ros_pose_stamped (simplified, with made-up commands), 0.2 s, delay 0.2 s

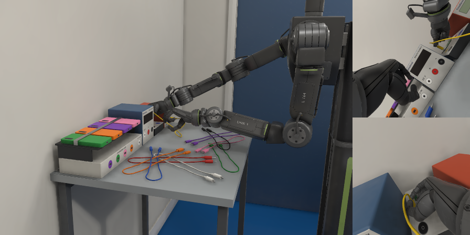R 719 28 899, 42 76 -50, 85 -53 -8, 0, tips 14 31 90, 16 46 92, 5 37 56, -8 35 51, -18 34 45. L 570 171 907, 74 20 -64, -67 22 -71, 7, tips 15 -26 91, 15 -53 92, 5 -36 62, -9 -34 56, -18 -33 50. Base. Camera 175 1391 1255, 27 -93 -24, -96 -28 1
right_pose: {position: {x: 0.7188, y: 0.0278, z: 0.8992}, orientation: {x: -0.766, y: -0.401, z: -0.420, w: 0.275}}
right_gripper: {position: 0.0000}
right_thumb: {thumb_x: 0.0142, thumb_y: 0.0314, thumb_z: 0.0903}
right_index: {index_x: 0.0155, index_y: 0.0459, index_z: 0.0921}
right_middle: {middle_x: 0.0051, middle_y: 0.0369, middle_z: 0.0564}
right_ring: {ring_x: -0.0080, ring_y: 0.0347, ring_z: 0.0506}
right_little: {little_x: -0.0177, little_y: 0.0342, little_z: 0.0451}
left_pose: {position: {x: 0.5700, y: 0.1712, z: 0.9068}, orientation: {x: -0.595, y: 0.683, z: -0.186, w: 0.381}}
left_gripper: {position: 0.0066}
left_thumb: {thumb_x: 0.0148, thumb_y: -0.0255, thumb_z: 0.0909}
left_index: {index_x: 0.0146, index_y: -0.0532, index_z: 0.0921}
left_middle: {middle_x: 0.0054, middle_y: -0.0364, middle_z: 0.0624}
left_ring: {ring_x: -0.0086, ring_y: -0.0340, ring_z: 0.0556}
left_little: {little_x: -0.0182, little_y: -0.0326, little_z: 0.0501}
base: {forward: 0.0000, left: 0.0000, turn_left: 0.000}

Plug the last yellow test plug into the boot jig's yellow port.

right_pose: {position: {x: 0.7182, y: 0.0275, z: 0.8922}, orientation: {x: -0.768, y: -0.404, z: -0.418, w: 0.269}}
right_gripper: {position: 0.0004}
right_thumb: {thumb_x: 0.0146, thumb_y: 0.0337, thumb_z: 0.0893}
right_index: {index_x: 0.0160, index_y: 0.0429, index_z: 0.0907}
right_middle: {middle_x: 0.0051, middle_y: 0.0370, middle_z: 0.0567}
right_ring: {ring_x: -0.0080, ring_y: 0.0347, ring_z: 0.0507}
right_little: {little_x: -0.0182, little_y: 0.0345, little_z: 0.0447}
left_pose: {position: {x: 0.5700, y: 0.1712, z: 0.9069}, orientation: {x: -0.595, y: 0.683, z: -0.186, w: 0.381}}
left_gripper: {position: 0.0068}
left_thumb: {thumb_x: 0.0148, thumb_y: -0.0247, thumb_z: 0.0904}
left_index: {index_x: 0.0148, index_y: -0.0536, index_z: 0.0912}
left_middle: {middle_x: 0.0053, middle_y: -0.0366, middle_z: 0.0618}
left_ring: {ring_x: -0.0087, ring_y: -0.0341, ring_z: 0.0555}
left_little: {little_x: -0.0178, little_y: -0.0331, little_z: 0.0498}
base: {forward: 0.0001, left: 0.0000, turn_left: 0.000}
